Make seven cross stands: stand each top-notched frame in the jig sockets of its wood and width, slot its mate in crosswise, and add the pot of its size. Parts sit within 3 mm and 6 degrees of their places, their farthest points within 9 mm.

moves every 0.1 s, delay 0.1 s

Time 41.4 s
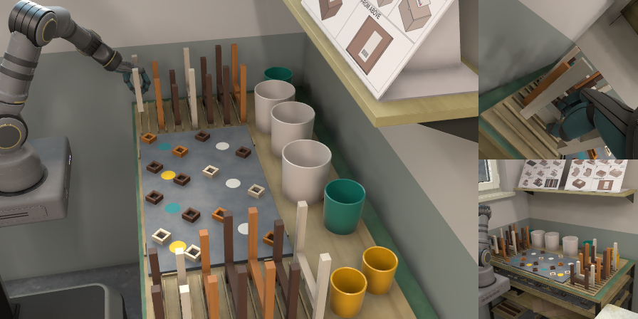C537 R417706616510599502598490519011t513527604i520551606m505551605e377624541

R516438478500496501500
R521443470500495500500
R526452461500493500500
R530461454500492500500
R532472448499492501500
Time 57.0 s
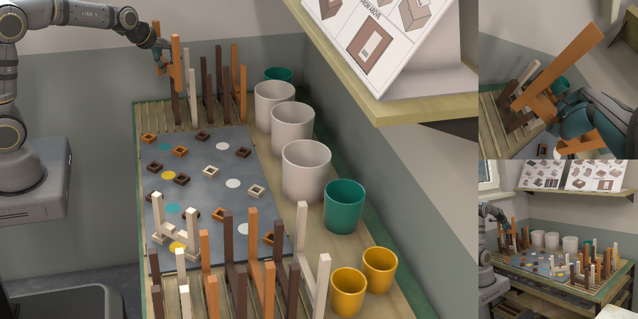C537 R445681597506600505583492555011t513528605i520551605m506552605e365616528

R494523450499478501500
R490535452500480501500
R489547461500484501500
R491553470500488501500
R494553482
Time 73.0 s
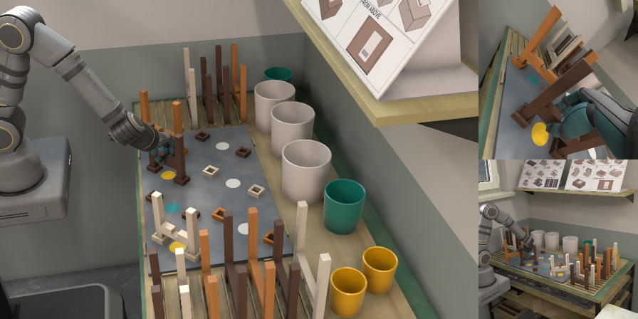C537 R445719539506599511556488582012t512527604i519552606m505552605e377619521

R500506499
R501506500t501514496i499493498m500493498
Rt500505499i500498499m500498499
Rt500499500i500501500m500501500
R500500500t500499500i500501500m500502500
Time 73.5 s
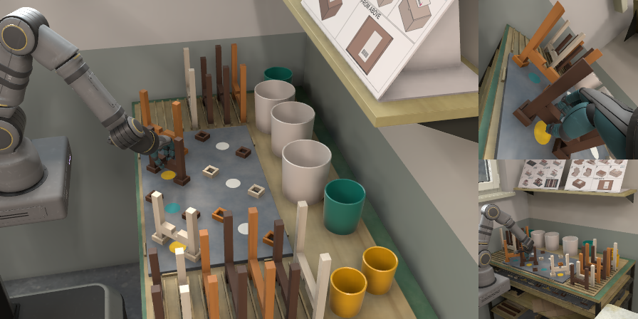C537 R445722538507599511556487582013t512526605i520552605m505552605e379620521

Rt500499500i499502500m500502500
Rt500498500i500502500m500502500
Rt500496500i500505500m500504500
Ri500504500
hold
Rt501499500
hold
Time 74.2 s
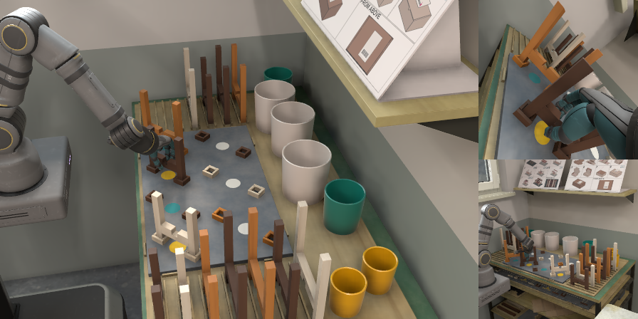C537 R445722539507599511556486582024t513521605i520558605m505558605e379620521

hold
R500498499
R500492499e500492501
R500483500e500483501
R501474500e499475501
R501468500e496472500
R501469499e496473500
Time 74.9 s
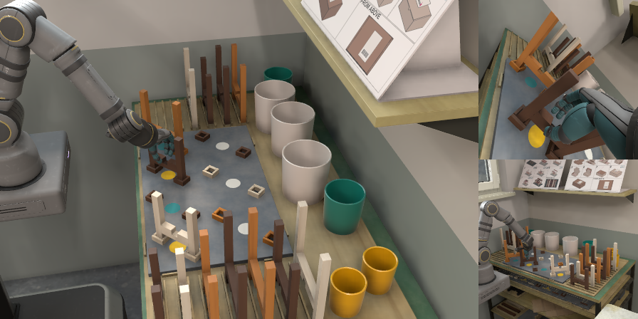C537 R445715539507599511556487582024t513521605i520558605m505558605e379615522

R500473500e498474500
R500476500e500475500
R500477500e501475500
R501481499e505477501
hold
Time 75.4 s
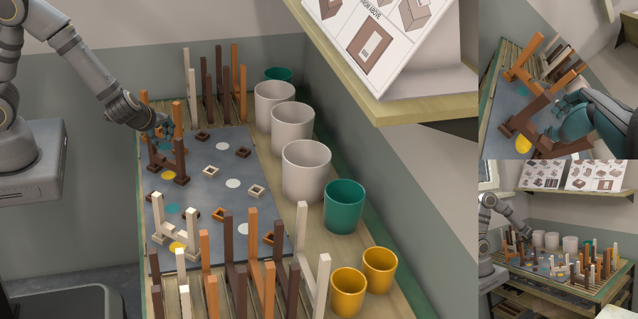C537 R445703539507599511556487582024t513521605i520558605m505558605e378604522

hold
hold
hold
hold
R500498500
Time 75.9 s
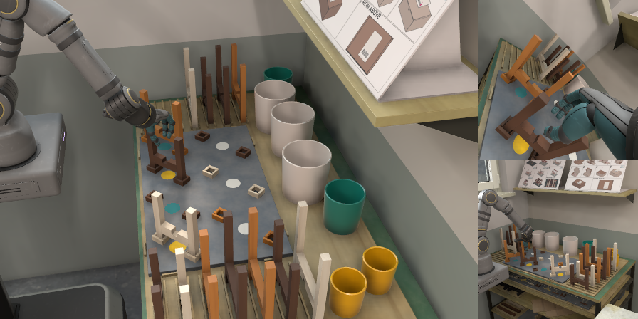C537 R445702538507599511556487582024t513521605i520558605m505558605e379600522

R501493501
R502486503500501500500
R509475509500503500500
R516467518500505500500
R524464530499508500500
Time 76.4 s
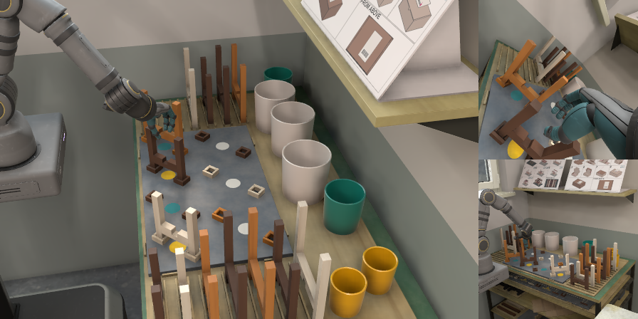C537 R446696540508599511557487581024t513521605i520558605m505558605e376599522

R529467540500510501500
R532473547500512501500
R532479551500513500500
R529483554500514500500
R525486557500515500500
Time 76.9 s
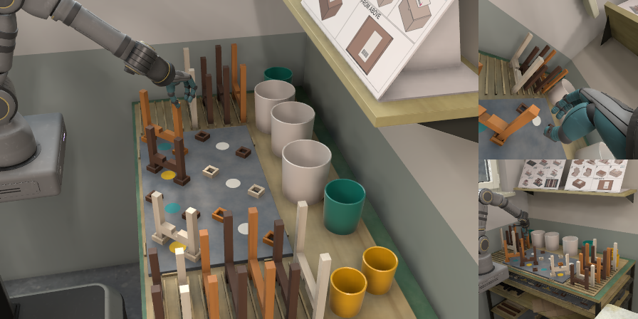C537 R460683559508599509570488570024t513521605i520558605m505558605e373598526

R520489559500516500500
R516492561500517500500
R510493563500517500500
R504493563500517500500
R496493563500517500500e479523560
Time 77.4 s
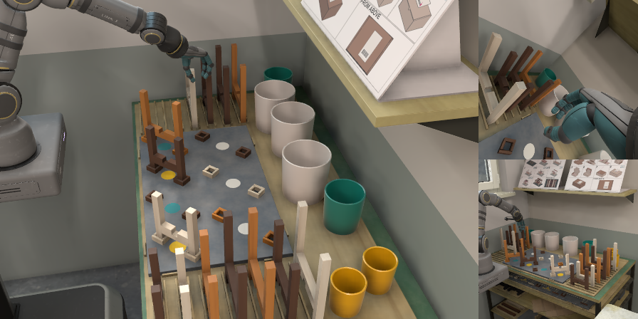C537 R468679586509599506585489551024t513521605i520558605m505558605e376602539

R490493562500518500500
R483493562500517500500
R478495558500516500500
R477499550500514500500
R479503539500511500500
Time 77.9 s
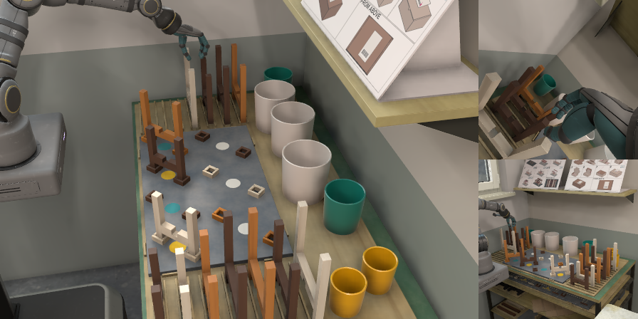C537 R461677615510600502596490526024t513521605i520558605m505558605e364618568

R485506526500508500500
R491507514
hold
R499502501
hold
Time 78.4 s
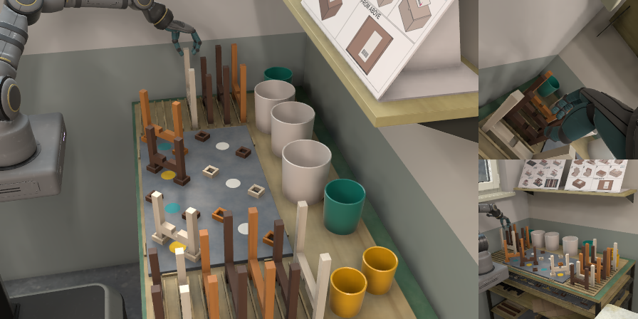C537 R457679622510600502598490520024t513521605i520558605m505558605e361623573

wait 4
R501499498
hold
hold
hold
R501506499
R501515499500501500500
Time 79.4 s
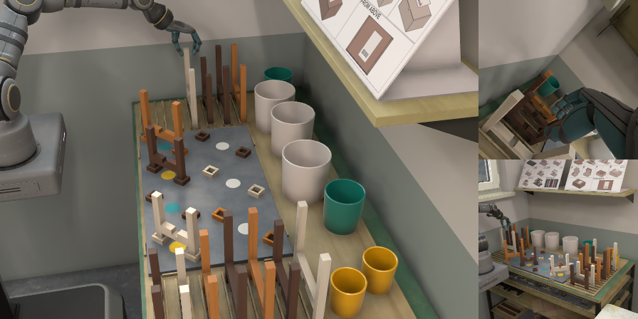C537 R457679622510600502598490520024t513521605i520558605m505558605e361623572

R501532499
R501546499
R501557499
R501562499501501500500
R501561499
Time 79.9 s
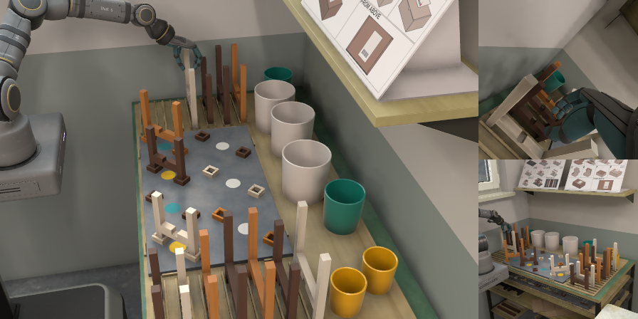C537 R457694622510600501598490519024t513521605i520558605m505558605e362628576

R501557499
R500546499
R500536499
R500525499
R500518499
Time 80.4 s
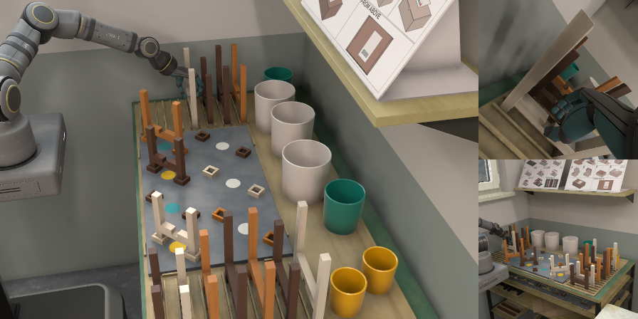C537 R457717622510600502598490518024t513521605i520558605m505558605e365640580

R500509499
hold
hold
Rt500504500i500497500m500497500
Rt500506500i500495500m500495500
